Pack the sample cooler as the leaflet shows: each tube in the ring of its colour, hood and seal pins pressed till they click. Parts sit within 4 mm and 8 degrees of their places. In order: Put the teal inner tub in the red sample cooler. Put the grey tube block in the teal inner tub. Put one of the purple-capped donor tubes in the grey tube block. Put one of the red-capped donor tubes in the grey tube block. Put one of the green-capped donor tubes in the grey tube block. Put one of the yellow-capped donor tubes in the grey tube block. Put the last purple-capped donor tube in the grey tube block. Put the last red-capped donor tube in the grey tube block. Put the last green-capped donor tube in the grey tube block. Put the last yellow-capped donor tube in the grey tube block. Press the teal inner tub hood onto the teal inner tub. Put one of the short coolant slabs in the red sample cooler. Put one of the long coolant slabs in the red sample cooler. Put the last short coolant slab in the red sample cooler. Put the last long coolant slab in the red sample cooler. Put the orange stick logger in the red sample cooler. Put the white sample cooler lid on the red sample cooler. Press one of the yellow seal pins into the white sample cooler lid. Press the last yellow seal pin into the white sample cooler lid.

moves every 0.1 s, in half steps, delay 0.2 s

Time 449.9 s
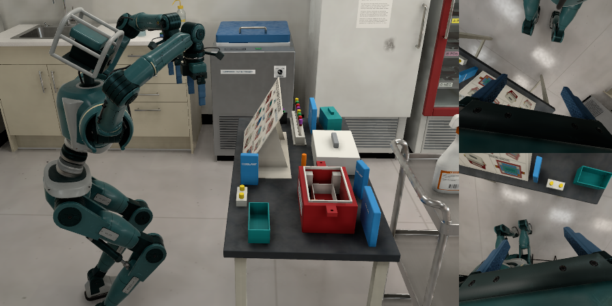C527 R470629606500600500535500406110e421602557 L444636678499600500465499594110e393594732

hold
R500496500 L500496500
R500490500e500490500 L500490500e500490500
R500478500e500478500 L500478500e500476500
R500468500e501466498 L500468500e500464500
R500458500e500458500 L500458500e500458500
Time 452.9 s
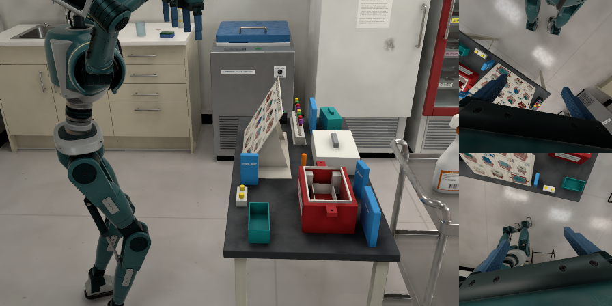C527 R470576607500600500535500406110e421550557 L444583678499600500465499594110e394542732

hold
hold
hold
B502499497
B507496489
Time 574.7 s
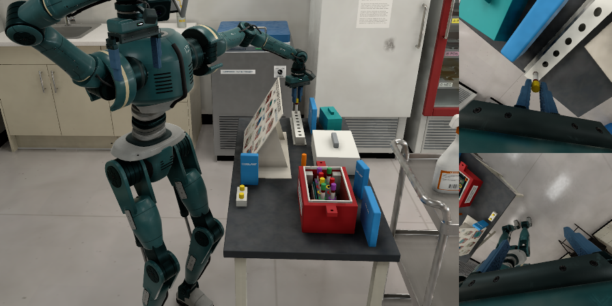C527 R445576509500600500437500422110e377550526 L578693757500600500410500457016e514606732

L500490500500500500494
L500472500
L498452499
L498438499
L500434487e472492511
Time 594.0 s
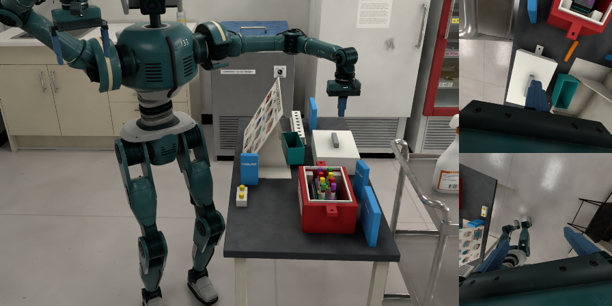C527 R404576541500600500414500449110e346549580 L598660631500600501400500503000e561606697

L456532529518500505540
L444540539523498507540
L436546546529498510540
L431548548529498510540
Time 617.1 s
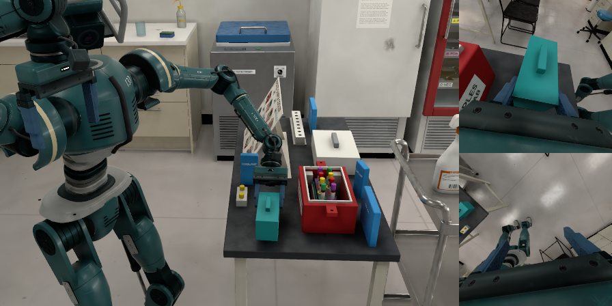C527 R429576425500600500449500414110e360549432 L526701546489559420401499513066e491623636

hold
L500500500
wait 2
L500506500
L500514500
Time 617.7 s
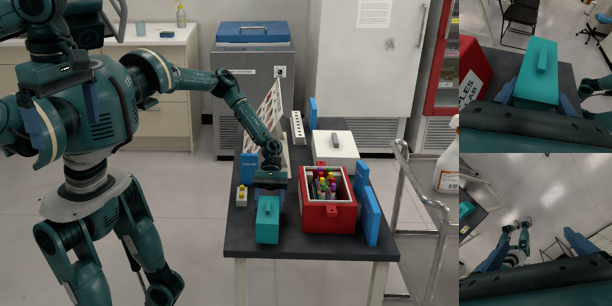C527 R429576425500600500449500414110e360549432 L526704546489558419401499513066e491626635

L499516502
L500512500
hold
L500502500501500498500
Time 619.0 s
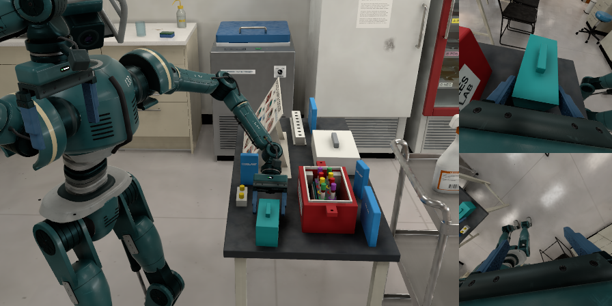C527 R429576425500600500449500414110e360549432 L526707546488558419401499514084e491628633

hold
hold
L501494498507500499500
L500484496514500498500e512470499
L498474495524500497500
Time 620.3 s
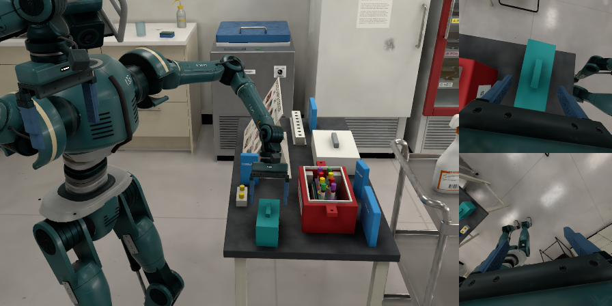C527 R429576425500600500449499414110e360549432 L526695543493589455401500515087e498613630

L499486484538500495500e537484436
L498486486538500495500e535480435
L498486486536500496500
L498488490529498497500
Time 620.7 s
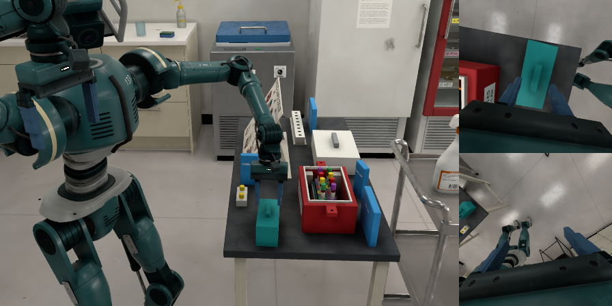C527 R429576425500600500449499414110e360549432 L525693540497598482401500514051e505610619

L499490493520500497500
L499498497510500498500
hold
hold
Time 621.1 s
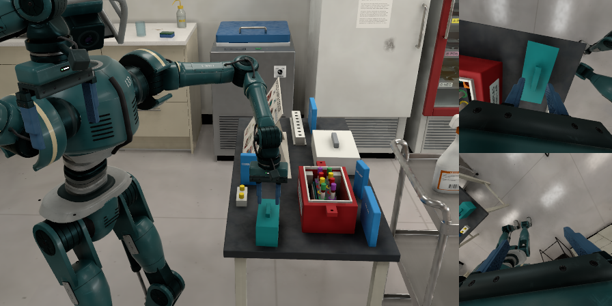C527 R429576425500600500449500414110e360550432 L525690538500600500401500514042e510607608

hold
hold
L499516502501500503488
L499530502
L499538502501500503500
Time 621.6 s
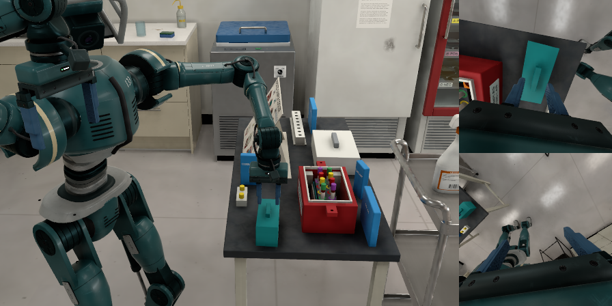C527 R429576425500600500449500414110e360550432 L525691538500600500401500514042e511607607

L500532500
L500520500
hold
hold
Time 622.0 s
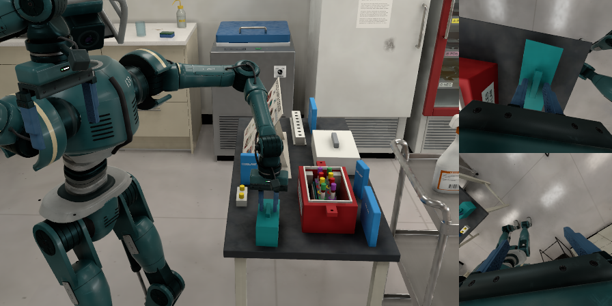C527 R429576425500600500449500414110e360550432 L525698538498600501401498514030e511611605

hold
hold
L500500500500500500470
hold
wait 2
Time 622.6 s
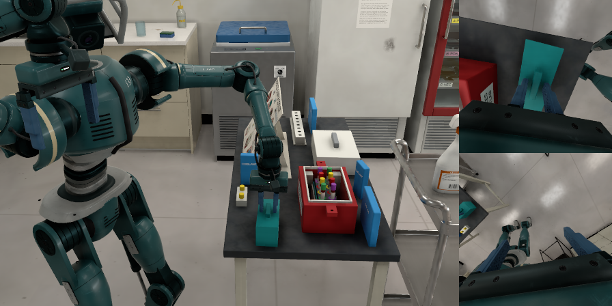C527 R429576425500600500449500414110e360550432 L525698538499600501401498514027e511611605

hold
hold
L502490501
L502472501
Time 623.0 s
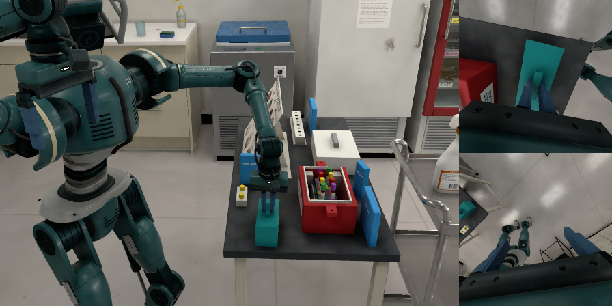C527 R429576425500600500449500414110e360550432 L525698538499600501401498514013e511611605

L511446505
L525426513
L539414520
L546408523
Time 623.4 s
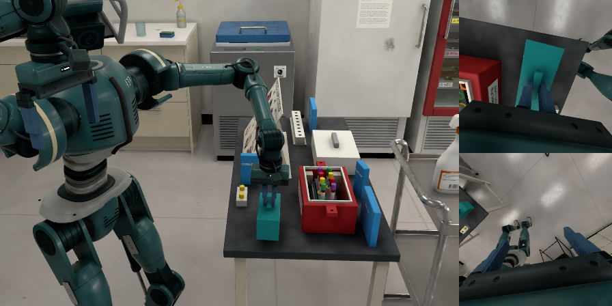C527 R429576425500600500449500414110e360550432 L526690539499600501401499514013e511609607

L547408526500498500500
L549410527e492464521
L555420528500498500500e495468511
L570434535500498500500e496472504
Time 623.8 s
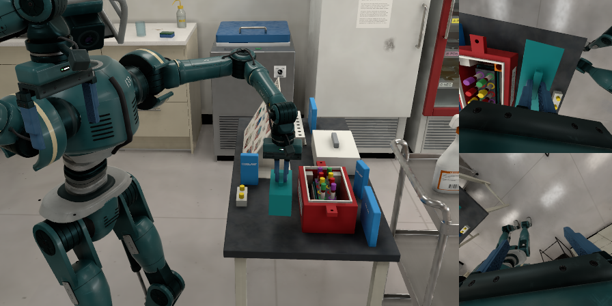C527 R429576425500600500449500414110e360550432 L536672544499600501401499513013e509602612

L578446541500498500500
L584446542
L584456542501496498500
L583472544
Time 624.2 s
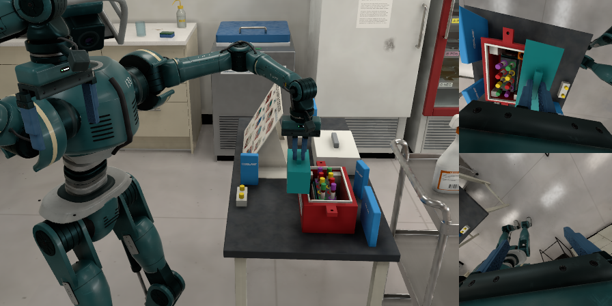C527 R429576425500600500449500414110e360550432 L551658552499600500401499512013e508597613

L581494543
L576520541501498498500
L559538530
L534542517
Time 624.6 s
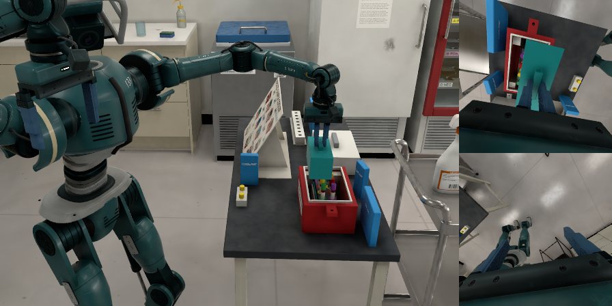C527 R429576425500600500449500414110e360550432 L568654560499600500401499510013e510596609

L512532506
hold
L500504500
hold
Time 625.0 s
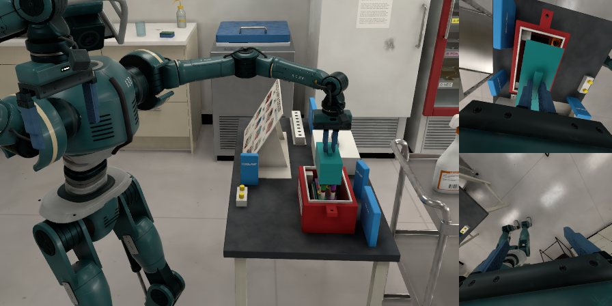C527 R429576425500600500449500414110e360550432 L575661564500600500400500509013e511599604

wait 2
L499516502499498502500
L501534503500498504500
L504552502502498505500
L504558500504500506500
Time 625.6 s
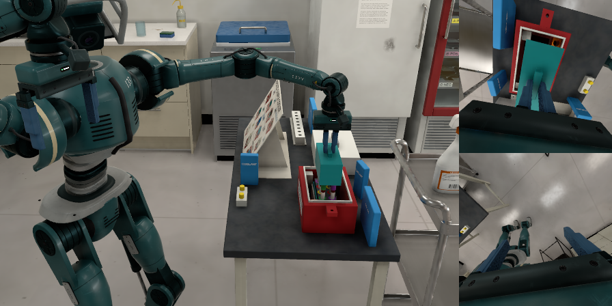C527 R429576425500600500449500414110e360550432 L575662564499600500400499509013e511600604

L503552499504500504500
L503536499503500504500
L503518499
hold
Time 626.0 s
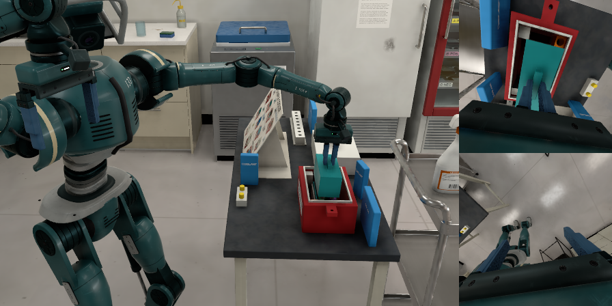C527 R429576425500600500449500414110e360550432 L575673564495600502400495508013e513605599

L500500500
hold
hold
hold
L502500501
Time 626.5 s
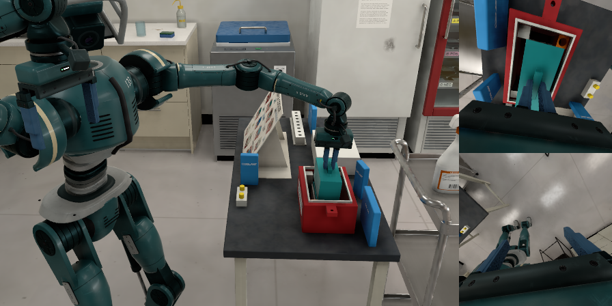C527 R429576425500600500449500414110e360550432 L576676564494600503401494508013e513607597

L504502502
L504506502
L502506501
L496504503
L494502504
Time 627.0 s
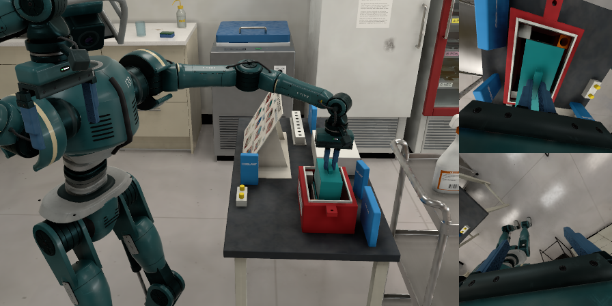C527 R429576425500600500449500414110e360550432 L576676564494600502401494508013e513607596

L496500504
L496500503501498498500
L496504503500498496500
L495506502498500495500
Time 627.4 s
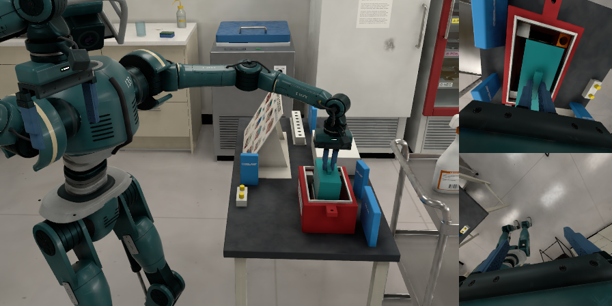C527 R429576425500600500449500414110e360550432 L575677564495600502401494508013e513607598

L496506503496500494500
L498506499
L500504500499500497500
hold
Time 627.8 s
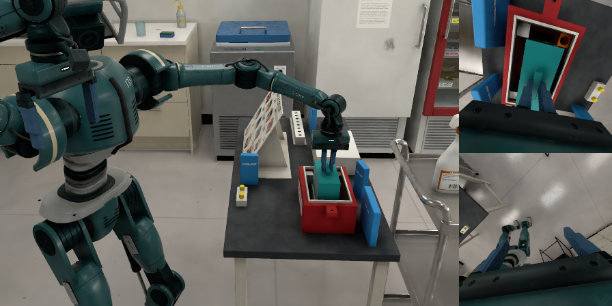C527 R429576425500600500449500414110e360550432 L574678565499600500400499508013e512607602

hold
hold
hold
L500506500
L500514500
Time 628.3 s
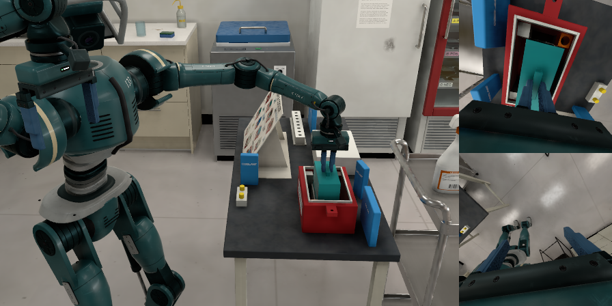C527 R429576425500600500449500414110e360550432 L575679565500600500400500508013e512607603

L500520500
L500522500
L499528502
L499532502
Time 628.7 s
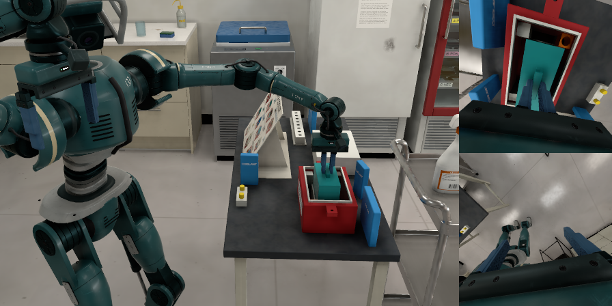C527 R429576425500600500449500414110e360550432 L575680564500600501400500508013e512608602

L500526504
L498518504
L498508504
L498500504
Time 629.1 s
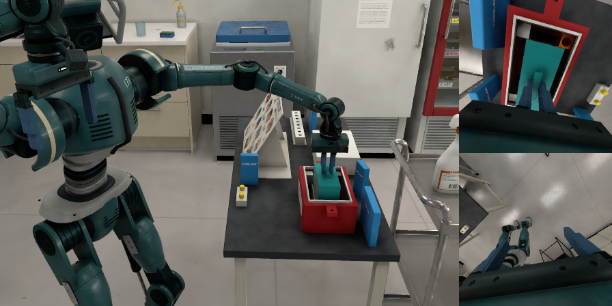C527 R428576425500600500449500414110e360550432 L575681564500600500400500508013e512608602

hold
hold
L499500502
hold
hold
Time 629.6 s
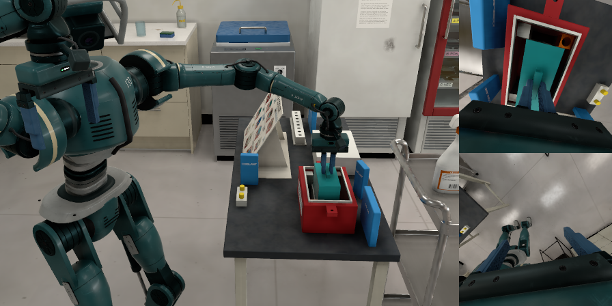C527 R429576425500600500449500414110e360550432 L575680564500600500400500508013e512608603

L499500502499500502517
hold
hold
L500500500
L500490500502500501540
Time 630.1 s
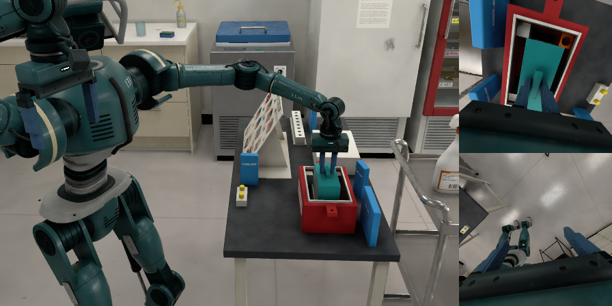C527 R429576425500600500449500414110e360550432 L575680565500600500400500508026e512608603

L497472501500500500540
L483454512500500500540
L462446530500500500540
L440456548500502500533
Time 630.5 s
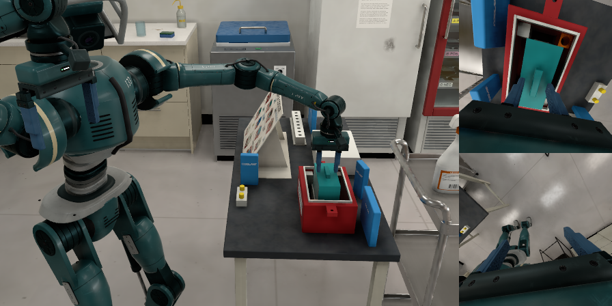C527 R429576425500600500449500414110e360550432 L574678565499600500400499508048e512607603

L423476560
L413494566500502500500
L412506568
L412510568
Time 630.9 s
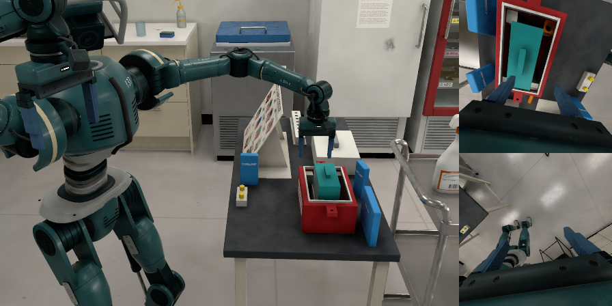C527 R429576425500600500449500414110e360550432 L563669573500600500400500509084e505602620

L412512568501502503500
L412512568501504503500
L411512569
L412512568
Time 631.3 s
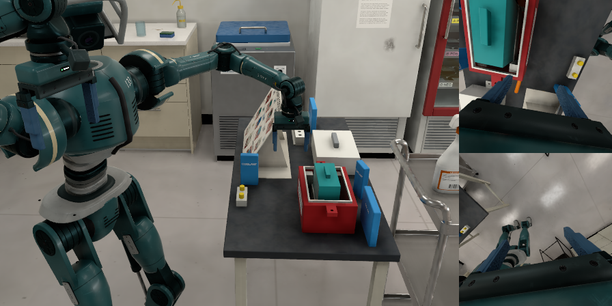C527 R429576425500600500449500414110e360550432 L545671588500600500400500510090e491604639

L412512568500502500500e402510556
L416518565e402512547
L423526560499502502500e412510536
L442534544e435504523
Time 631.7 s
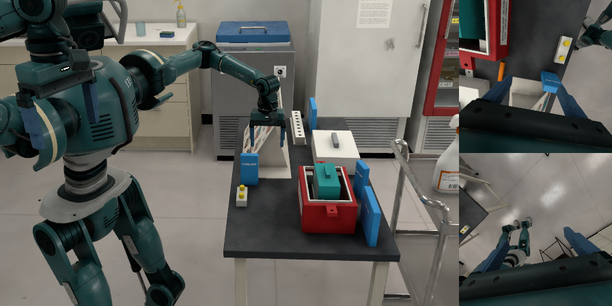C527 R429576425500600500449500414110e360550432 L527673602500600500401500512090e472605653

L467538526e469506509
L487530512502500501500e492500503
hold
hold
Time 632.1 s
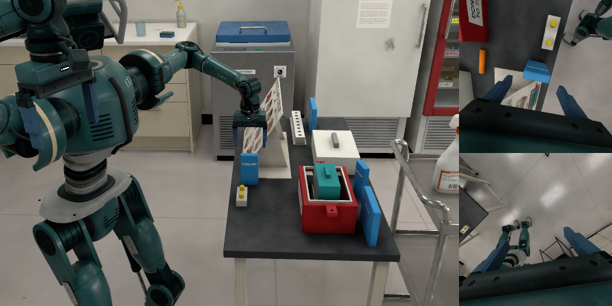C527 R429576425500600500449500414110e360550432 L515679611500600500401500513090e458607659

L500500500
hold
hold
L500518496500500500491
L502534492
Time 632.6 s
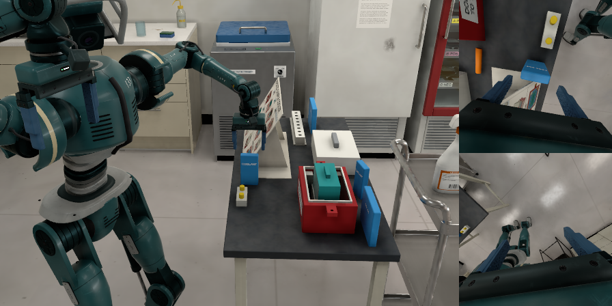C527 R429576425500600500449500414110e360550432 L514681612499600500401499513090e458606659

L501542494
L501538498
L500522500498500499500
hold
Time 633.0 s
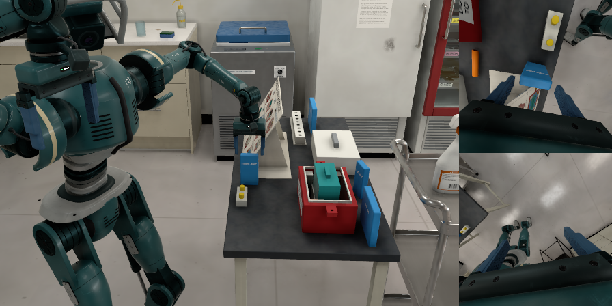C527 R429576425500600500449500414110e360550432 L514687611499600500401499512081e461606658

L500500500
hold
hold
L500500500500500500493
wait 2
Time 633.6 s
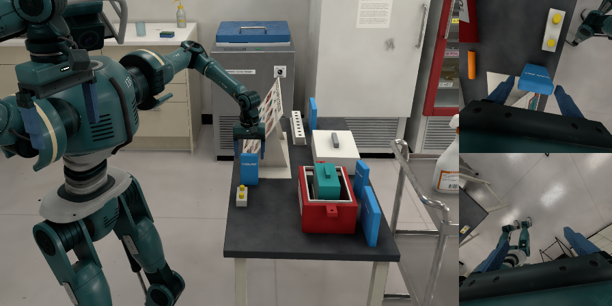C527 R429576425500600500449500414110e360550432 L514690611500600499401500512081e462606657

L500500500500500500493
hold
L500500500500500500493
hold
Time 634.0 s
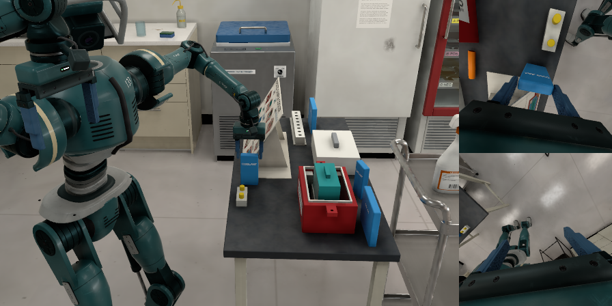C527 R429576425500600500449500414110e360550432 L514690611500600499401500512067e462606657

hold
L500490500
L503470499500500500493
L519446494
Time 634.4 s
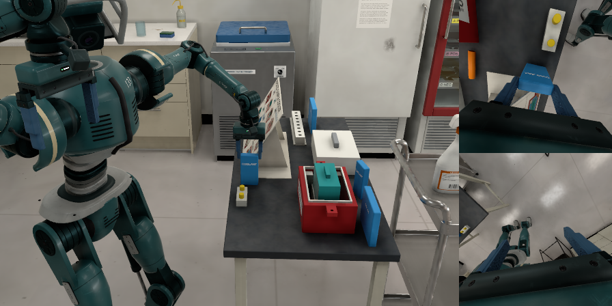C527 R429576425500600500449500414110e360550432 L514690611499600499401500512065e462606657

L542428483500498500500
L565420474
L576418469
L581422469
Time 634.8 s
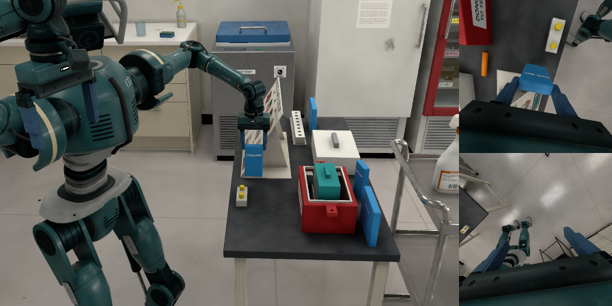C527 R429576425500600500449500414110e360550432 L520678609499600499401500512065e463606657

L583424468500498500500
L586428467
L589432466501498498500
L589434466e569476443
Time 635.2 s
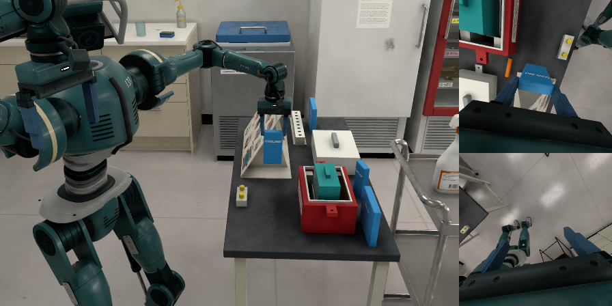C527 R429576425500600500449500414110e360550432 L537662602499600499401499511065e476604651

L589432466499498497500e568468436
L587438466
L586452467501498498500
L586480467501498498500
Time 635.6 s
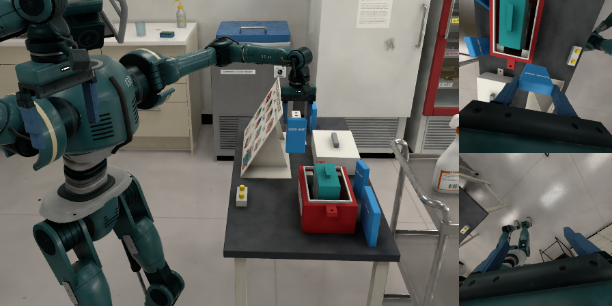C527 R429576425500600500449499414110e360550432 L556648595499600499400499510065e491600639

L585514469
L569536474
L539544484
L515534496
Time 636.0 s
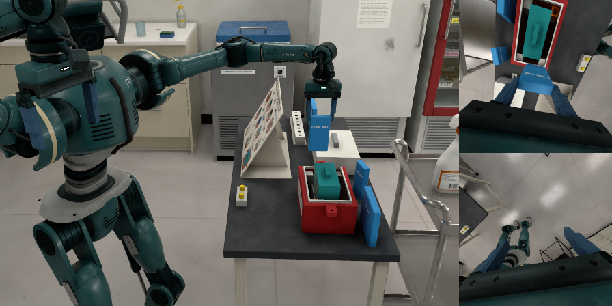C527 R429576425500600500449500414110e360550432 L573646588500600500400500509065e504596622

L504518502
hold
hold
hold
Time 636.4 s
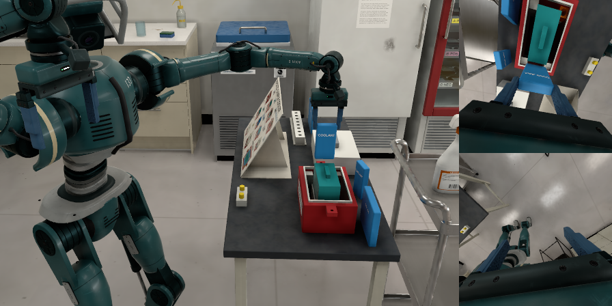C527 R429576425500600500449500414110e360550432 L577651587500600500400500509065e507598616

hold
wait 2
L500516500499498502500
L498536499497498501500
L498552499
